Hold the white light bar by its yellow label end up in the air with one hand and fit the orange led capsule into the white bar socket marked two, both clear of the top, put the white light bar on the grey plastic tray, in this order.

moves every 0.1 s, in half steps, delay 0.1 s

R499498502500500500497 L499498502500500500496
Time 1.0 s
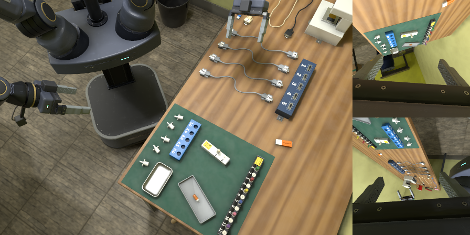C565 R426697354572565523444536575110e352624404 L556704415484562423577460451110e504622476

R503500500497500500500 L497504495501504496500
R511502499493498499492 L492512481505508491488
R521506496487496500500 L487520464507514485500
R529508495482494504495 L486528450509522479481
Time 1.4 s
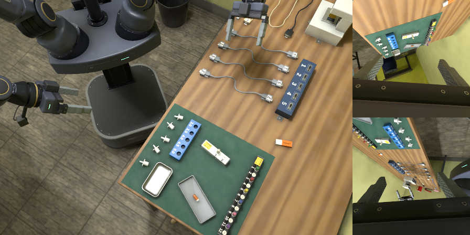C565 R428698354572566521443538573102e353624403 L555706412483565426573458447107e504622476

R535508494479494504500 L485534445511524476500
R536510493478494503495 L485534442511524476492
R533510493480496502500 L486532443510524475500
R533508493480494502495 L485534442510526475492
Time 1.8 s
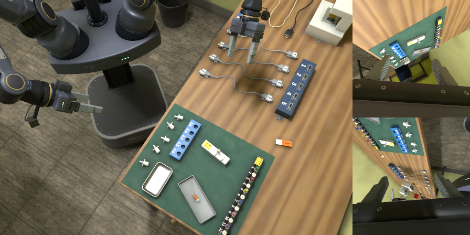C565 R436700352570570514439547564092e355624402 L552714399482573434554451431083e508624472

R535508492479494501500 L485534442511526476500
R537508491478494503495 L485534442513524474493
R536510493478494503500 L485532442511524473500
R533508493479496501495 L486532443510524475492
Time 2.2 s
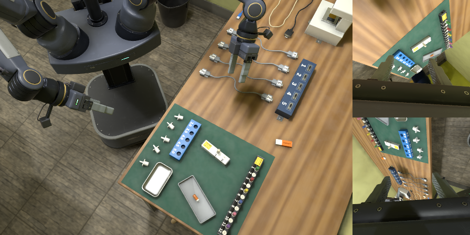C565 R444702350568573506435555553082e358624400 L549722386485582444530450419068e513627465

R533508493480496502500 L486534443511524476500
R535508492480494502495 L486534443511524476500
R535508492480494502500 L487532442510526475500
R535508492478494503495 L486532443510524475497
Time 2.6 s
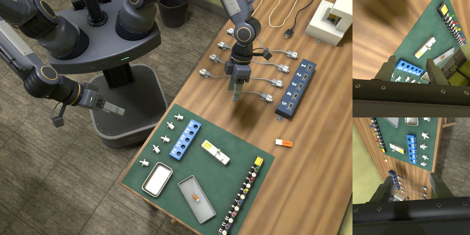C565 R452704348567575498433561541072e362624398 L547729373491588454505454411060e516630454

R536508493478494503500 L486532443511524476500
R536508493479494501495 L487532442513526474500
R535508492480496502500 L487532442510524475500
R535506492479496504495 L487532439510524475497
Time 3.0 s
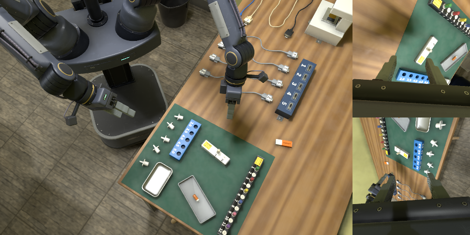C565 R461707346566575489430566527062e367625396 L545737360500593463479464409057e515635440

R533506493478494503500 L489530443510524475500
R535506494479494501495 L487530442510526475500
R536508493480494502500 L486530440511526473500
R537508491480494502495 L489532440513524474497
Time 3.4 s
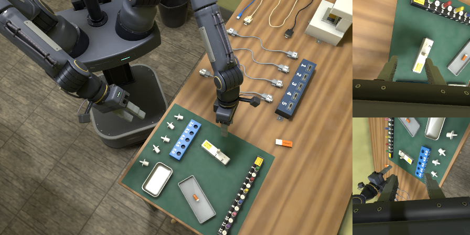C565 R469708344565574480428568514052e374625395 L542744347511594469457477413054e510641425

R535506492479494501500 L489530440511524476500
R533506493478494503497 L489530440510524475500
R531506496480496502500 L490526449507522478500
R524502496486498502500 L491518463506516482500
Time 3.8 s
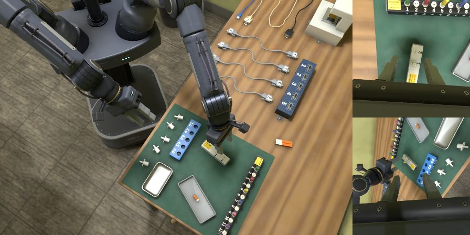C565 R477710342564571472426567500044e382626395 L540751333524594474439494421051e503650410

R514500498492498501500 L495510478503510490500
L496502492501504496500
hold
L499498502
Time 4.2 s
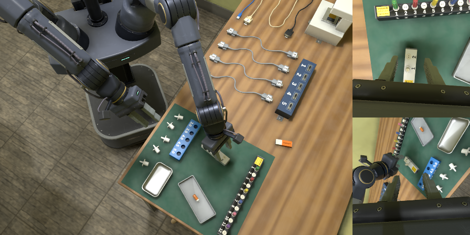C565 R480711342564570469426567495044e386626396 L540754329528593475434500425051e499655405

hold
hold
hold
R496498502 L498496503
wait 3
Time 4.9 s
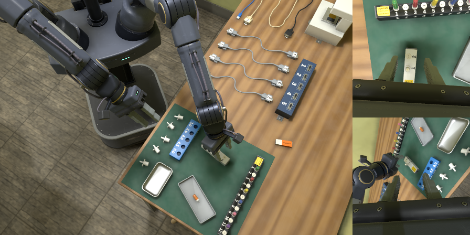C565 R479711342564570469426567496044e386626396 L539753329528593475434500425051e499655405

L500510500
L503524500
L505540497
L508548493
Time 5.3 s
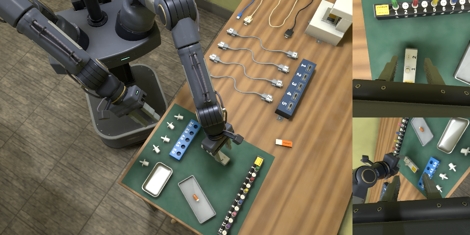C565 R479711342564570469426567496044e386626396 L540756329528593475434500425051e499657404

L505546494
L505538497
L503526500
L500516500
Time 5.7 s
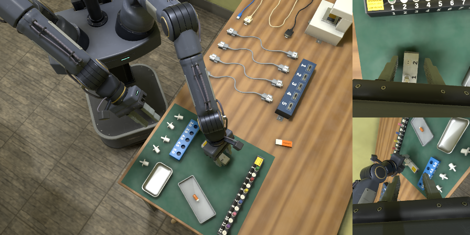C565 R479711342564570469426567496044e386626396 L541766328528593475434500425051e501664400

L500506500
L500500500
hold
L499498502500502500460
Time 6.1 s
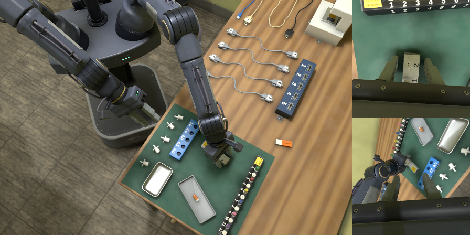C565 R479711342564570469426567496044e386626396 L542769327528593475434500425051e501666399

L499498502500502500460
L499498502500500500460
hold
L499498502500500500460
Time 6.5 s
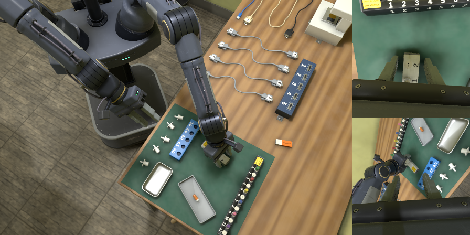C565 R479711342564570469426567496044e386626396 L542769327528593475433500426050e501666399

L499498502500500500465
hold
hold
L499494502
R502500501 L499482502
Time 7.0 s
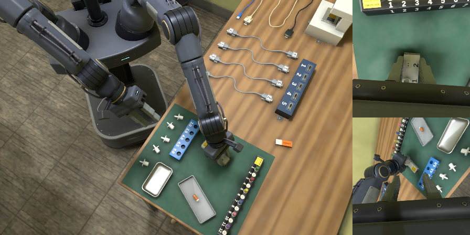C565 R479711342564570469426567496044e386626396 L542769327528593475433500425029e501666399

R503502500 L498466503
R506506499 L489454504501496506500
R506508499 L479448504503494512500
R507508498 L466456504504490521500
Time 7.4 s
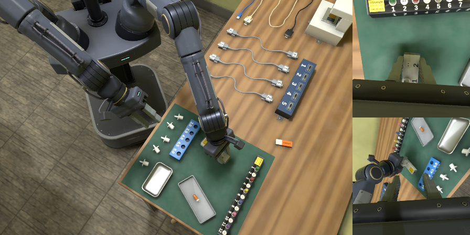C565 R480712341564570469426567496044e387627395 L540761328526594476435498424029e501662401

R507506498 L456468504503486528500
R507506498 L451474504505484532500
R507508498 L451472504505484532500
R507508498 L451472504505486532500
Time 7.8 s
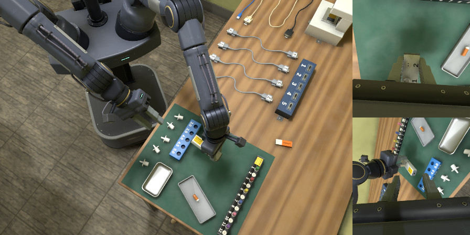C565 R482714340564570469426567496044e389628394 L531754328508598481444488418029e504659404

R507508498 L451472504505486532500
R507506498 L451472504505486532500
R507508498 L448470505505484532500
R507508498 L448470505505484532500
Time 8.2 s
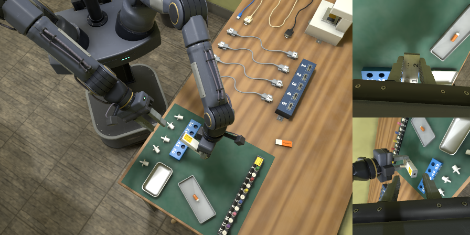C565 R484716340564570469426567496044e391629392 L521749328486598484458480412029e507659406

R505506497 L452470503505486532500
R507506498 L452470503505486532500
R507508498 L452472506505486532500
R504506498 L462476503503488525500
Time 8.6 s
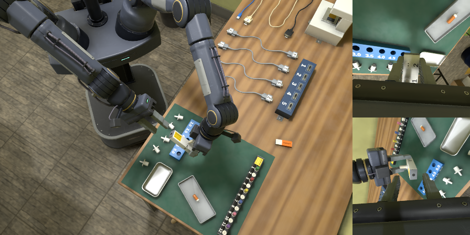C565 R486718339564570469426567496044e393631391 L510742329465592485474475407029e509659408

R504502498 L472482503504492518500
L483488502503496510500
hold
hold
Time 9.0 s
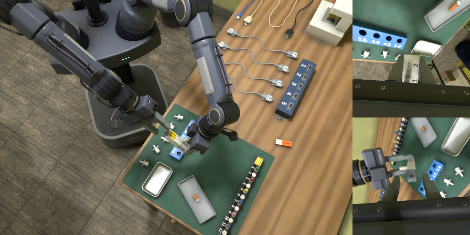C565 R487719338564570469426567496044e395632390 L506739329455588485482474405029e511659409

hold
R504508498
R512516494500500497500
R519524492
R523526490
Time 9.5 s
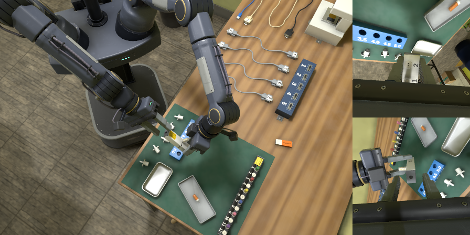C565 R488721337565569469426567495044e396633389 L506739329455588485482474405029e511659409

R526526490 L498498503
R523522490
R518518494
R511512496
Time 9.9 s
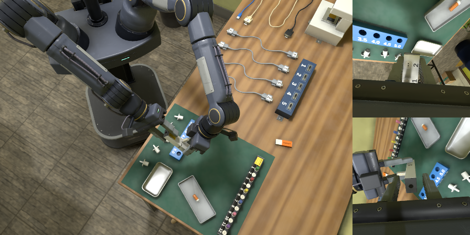C565 R494727335565569469426567496044e401638385 L505739329455588485482474405029e511659409

hold
R500500500
R499498502500500500460
R498498503500500500460
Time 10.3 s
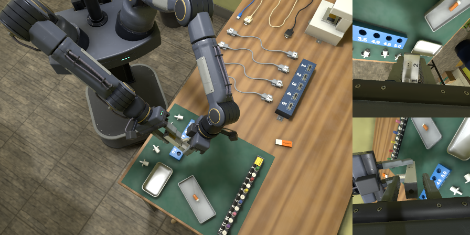C565 R496728334565569469426568496044e403640384 L505739329455588485482474405029e511659409

R498498503500500500460
R499498502500500500460
hold
hold
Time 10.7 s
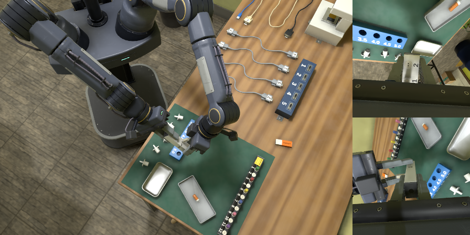C565 R496728334565569469426567496020e403640384 L506739329456588485482474405029e511659409

hold
hold
L497498500500500500521
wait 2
L498498503
R498498503
hold
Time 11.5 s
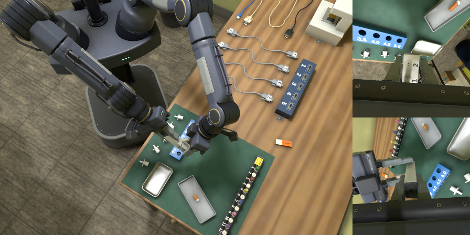C565 R496728334565569469426567496019e403640384 L505739329455588485482474405043e511659409

hold
hold
L503492502
L512480504
L522470505498500499500
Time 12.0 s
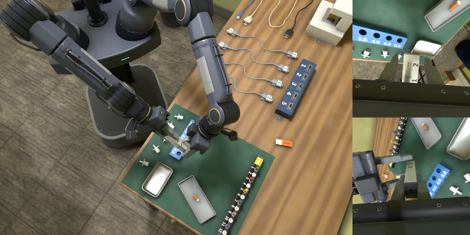C565 R496728334565569469426567496019e403640384 L506739329455588485482474405050e511659409

L529462502498502496500
L525468494496506489494
L512486482492510478500
R498502503497498498500 L504502472490512471490
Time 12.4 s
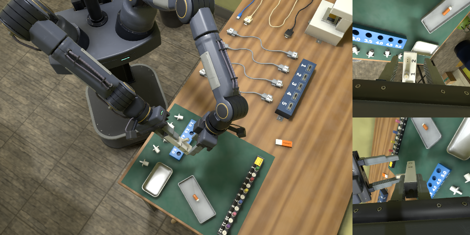C565 R496728334565569469426567496019e403640384 L511732329458589484479473406050e511658410

R495504506495494493500 L498508468489514469500
R494508511492488491500 L499510466488516467490
R492510514490482487500 L497510465488516467500
R492514517487478484500 L496512466488514467496
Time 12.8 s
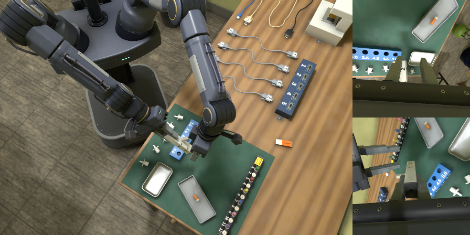C565 R495730335569566469429570490019e399642380 L512734322478595480463472411035e505656407

R492514517485476483500 L497514465487514464500
R492512519485476483500 L499518466487516464500
R492512519488476483500 L499524466488516467500
R492514519488476483500 L497530465488516467497
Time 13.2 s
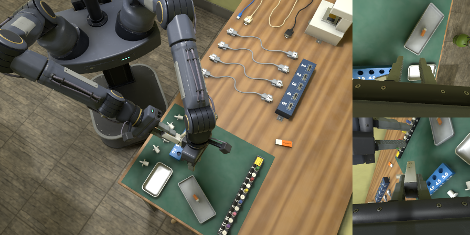C565 R494733339581554476441575471019e385654367 L512737314499596473446477419031e497656403

R492514519487476484500 L497534465488514467500
R491514521485478483500 L497538465488514467500
R491514521485478483500 L497540465488516467500
R491514521487476484500 L497538465488516467500
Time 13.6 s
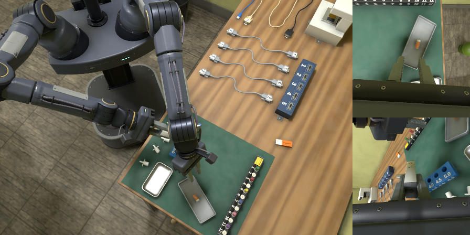C565 R492736343590542486457578454019e371674357 L512745306519591463433485428028e488659398

R493514522487476484500 L497538465486514466500
R492512519490480484500 L498534468488514470497
R493508515490484487500 L499524476490510477500
R495506509493490492500 L500512487494506485500
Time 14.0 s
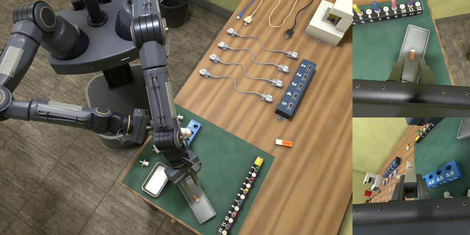C565 R491739347595530498474577441019e360701354 L511754298534581453422496437028e478667392

R498502506 L498504496
hold
R502498504
hold
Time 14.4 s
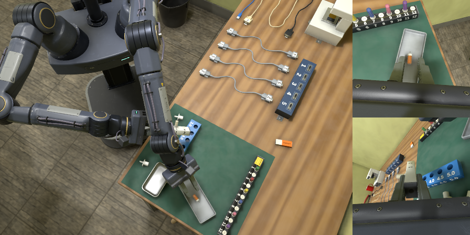C565 R490740347596527502480576438019e357709355 L511756295538578450421500439025e474670391

hold
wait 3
R502498504 L502498504
hold
hold
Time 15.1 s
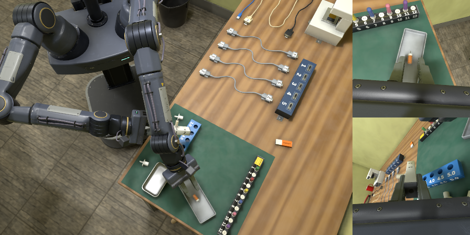C565 R490740348596527502480576438019e357709355 L511756296538578450421500439025e474670391

L500498503
hold
L500500503
L503508500
L505518497
L506530492
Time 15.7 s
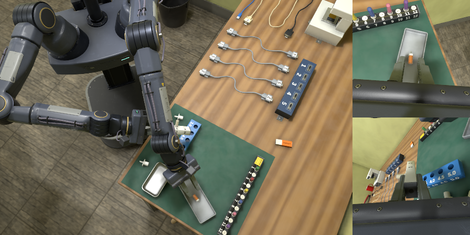C565 R490740348596527502480576438019e358709355 L512757296538578450421500439025e474670391

L507536491
L508536493
L508528493
L504518495
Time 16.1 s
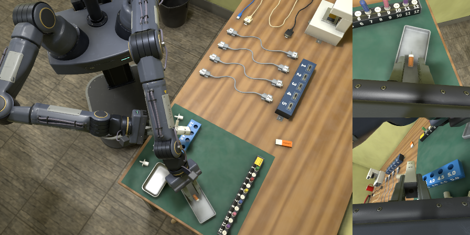C565 R490740348596527502479576438019e358709355 L514764293538578450421500439025e476678389

L501512498
L502506501
hold
hold
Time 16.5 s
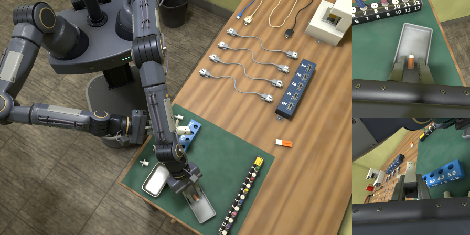C565 R490740348596527502480576438019e358709355 L514768292538578450421500439025e477682388

L499498502500500500475
hold
hold
hold
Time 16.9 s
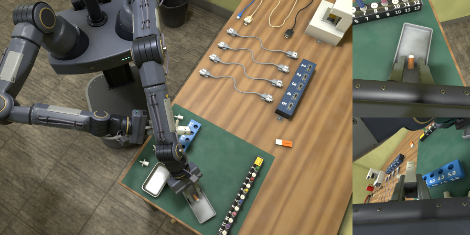C565 R490740348596527502480576438019e358709355 L514768292538578450421500439025e477682388

hold
hold
L500496503
L500484503
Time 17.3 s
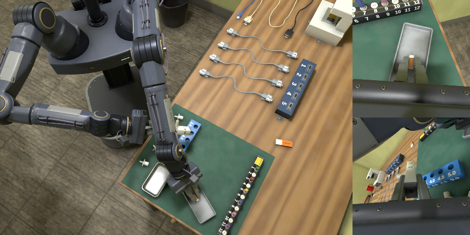C565 R490740348596527502480576438019e358709355 L514768292538578450421500439010e477682388

L499470504
L499460512501500506500
L501458521502500514500
L503470535504500524500
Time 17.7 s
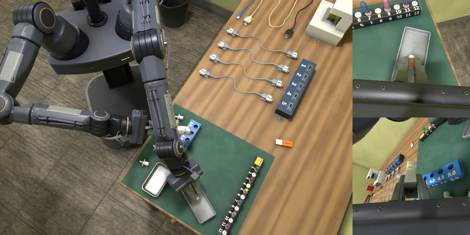C565 R490740348596527502480576438019e358709355 L514761294536579450421498439010e477677389

L501480547507500533500
L500484551507498536500
L500484551507498536500
L497484552509500537500
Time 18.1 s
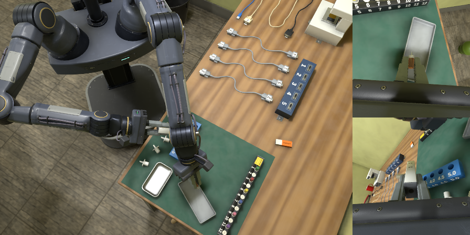C565 R490740348596527502480576438019e357709355 L514757303517587454424482438010e490666395

L499482550507500536500
L499482550507498536500
L499482550507498536500
L499482550507500536500e569506542
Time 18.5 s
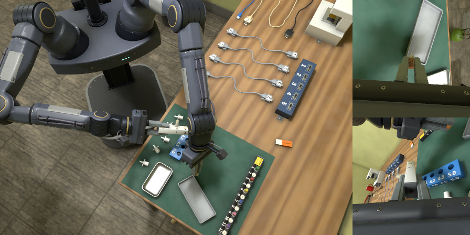C565 R490740348596527502480576438019e357709355 L514754314493591459431466436010e506661404

L500482551507500536500
L499480553509500537500
L499480550507500536500
L499478550507498536500
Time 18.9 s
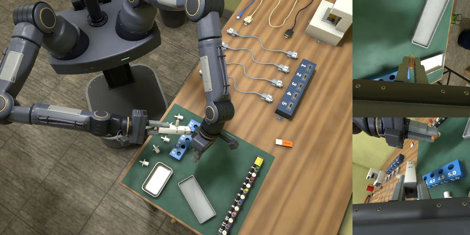C565 R490740348596527502480576438019e358709355 L514750324469588463443452434010e519661414

L499478550507498536500
L497478552507500536500
L499478550507500536500
L499478550507500536500
